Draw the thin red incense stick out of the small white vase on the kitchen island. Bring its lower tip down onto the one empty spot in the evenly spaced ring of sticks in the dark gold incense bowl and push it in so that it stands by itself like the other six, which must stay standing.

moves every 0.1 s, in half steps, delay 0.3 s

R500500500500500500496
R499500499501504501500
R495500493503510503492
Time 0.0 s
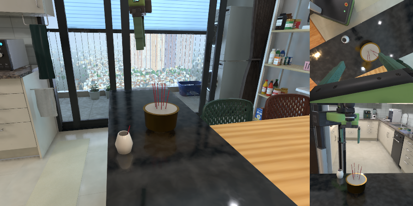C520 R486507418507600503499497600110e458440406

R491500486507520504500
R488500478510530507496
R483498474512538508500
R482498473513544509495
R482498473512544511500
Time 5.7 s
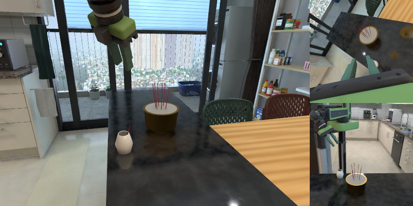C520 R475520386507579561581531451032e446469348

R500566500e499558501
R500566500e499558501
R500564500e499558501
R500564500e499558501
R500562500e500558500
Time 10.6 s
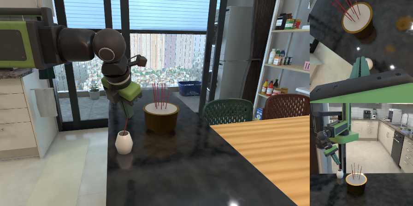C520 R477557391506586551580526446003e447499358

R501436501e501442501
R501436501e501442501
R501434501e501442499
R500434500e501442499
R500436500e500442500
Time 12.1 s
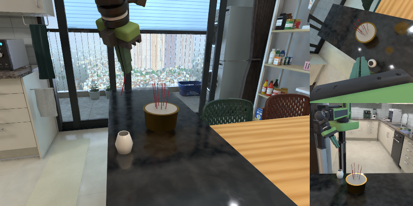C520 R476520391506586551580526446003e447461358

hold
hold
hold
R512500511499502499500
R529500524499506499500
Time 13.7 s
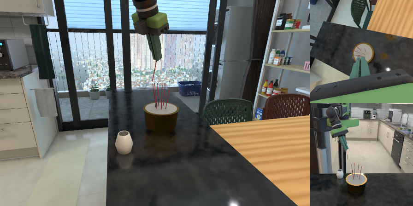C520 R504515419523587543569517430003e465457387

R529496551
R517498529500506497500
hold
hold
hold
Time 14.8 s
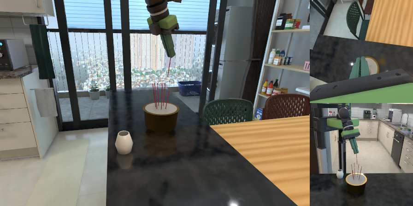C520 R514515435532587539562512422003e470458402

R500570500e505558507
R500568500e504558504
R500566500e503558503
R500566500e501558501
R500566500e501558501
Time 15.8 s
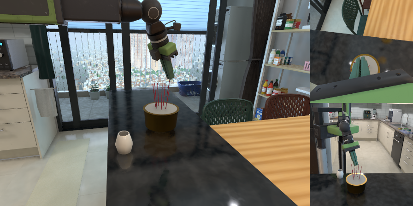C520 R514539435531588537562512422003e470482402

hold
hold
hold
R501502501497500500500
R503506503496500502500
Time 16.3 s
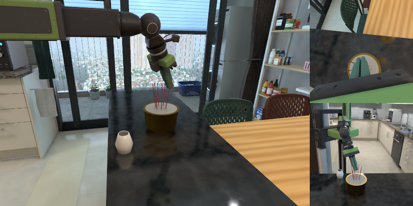C520 R514547435532587539562512422003e469489402

R502508504494502503500
R503508506493502505500
R503508506493500505500
R503508506493500505500
R504508504494500503500
R503506503496500504500
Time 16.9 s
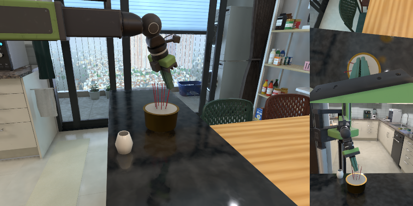C520 R515548436530588535561510422003e471489405

R503504503497500503500
hold
hold
R500504503499500501518
hold
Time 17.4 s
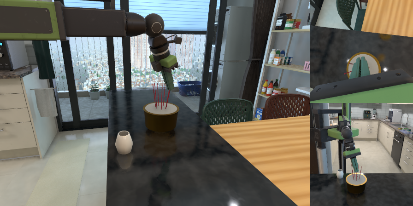C520 R515549436528590533561509421003e473488407

hold
hold
hold
hold
hold
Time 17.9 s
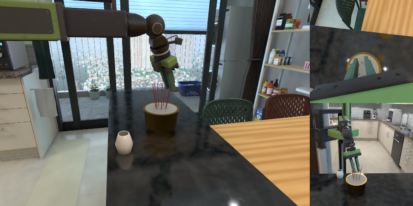C520 R515549437527591532561509421021e473489407

R501496499
R501484499e499486499
R500468500e499470499
R500450500e496454499
R500436500e494446495
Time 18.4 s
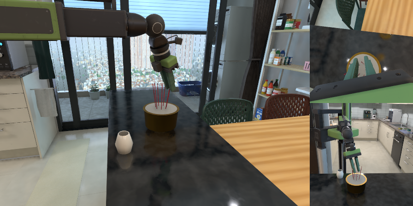C520 R515549437527591532561509421021e473488407

R500428500e491442492
R500430500e493442493
R500432500e496442496
R500432500e497442497
R500434500e497442500
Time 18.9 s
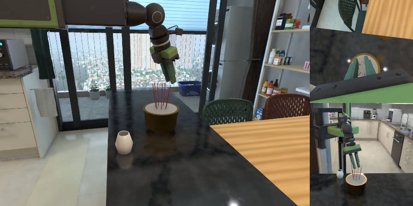C520 R515538437528590533561510421021e473477406

R500436500e499442501
R500444500e503442506
R500458500e505454507
R500476500
hold
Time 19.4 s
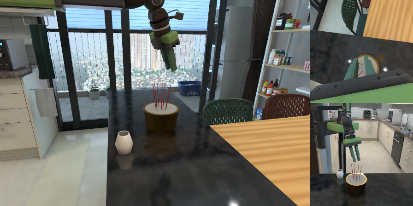C520 R515526437528590533561510421021e473464406

hold
hold
hold
hold
hold
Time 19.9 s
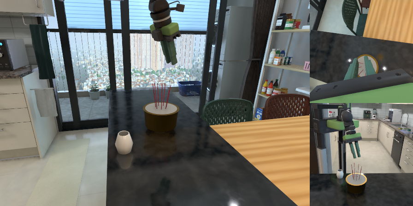C520 R515522437527591532561509421021e473461407

hold
hold
hold
hold
hold
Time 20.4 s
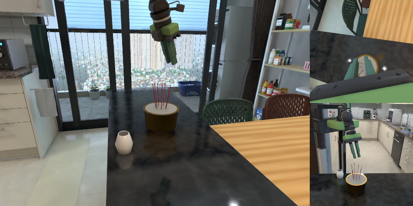C520 R515522437527591532561509421021e473461407

done
